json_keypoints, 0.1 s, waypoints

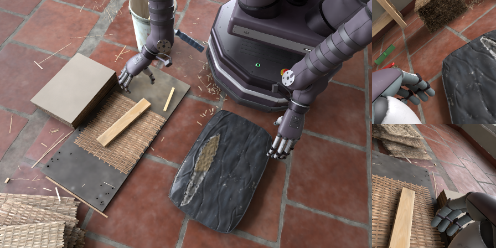R 433 -498 177, 7 2 -100, 71 -70 4, 90, tips 15 -11 140, 21 94 141, 4 95 141, -12 95 136, -27 98 121. L 506 62 221, 0 0 -100, -100 0 0, 114, tips 15 24 137, 21 -109 141, 4 -109 141, -13 -110 136, -28 -111 118. Camera 970 -200 1049, -44 -7 -89, -30 95 8
{"right": {"points": [424.2, -500.4, 297.0, 393.3, -459.7, 175.2, 471.8, -537.3, 179.4], "thumb": [15.0, -10.9, 139.8], "index": [21.0, 94.2, 140.7], "middle": [4.0, 94.9, 140.5], "ring": [-12.5, 95.4, 135.9], "little": [-27.3, 98.0, 121.0]}, "left": {"points": [505.8, 62.3, 340.9, 438.7, 62.5, 220.9, 572.9, 62.4, 220.9], "thumb": [15.1, 24.4, 137.4], "index": [21.1, -109.2, 140.6], "middle": [4.0, -109.3, 140.5], "ring": [-12.5, -110.0, 135.9], "little": [-28.1, -111.1, 118.1]}}

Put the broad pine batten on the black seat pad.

{"right": {"points": [458.6, -518.6, 266.7, 450.3, -466.6, 145.5, 490.2, -569.5, 149.0], "thumb": [15.2, -11.2, 139.7], "index": [21.0, 94.6, 140.7], "middle": [4.0, 94.5, 140.5], "ring": [-12.5, 95.5, 136.0]}, "left": {"points": [471.9, 104.1, 360.9, 404.7, 104.2, 241.0, 538.9, 104.2, 240.8]}}
